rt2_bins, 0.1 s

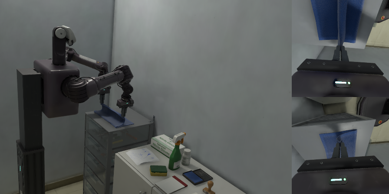R 548 80 163, 0 13 -99, -100 0 0, 4. L 533 382 163, -1 -1 -100, -100 -1 1, 4. Camera -464 -1478 916, 58 75 -31, 81 -58 9

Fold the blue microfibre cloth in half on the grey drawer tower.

0 134 128 122 130 129 128 246 134 128 122 128 128 128 247
